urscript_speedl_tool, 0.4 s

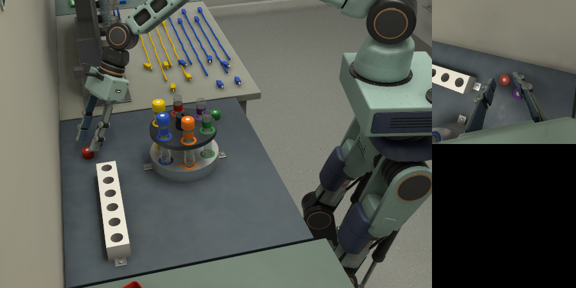R -335 802 1109, -36 86 -35, -70 0 71, 47. Camera 853, 0 59 80, 100 1 0

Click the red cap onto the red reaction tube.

speedl(in_tool([-0.022, 0.000, 0.037, 0.00, 0.00, 0.00]), a=5)
rq_move(167)
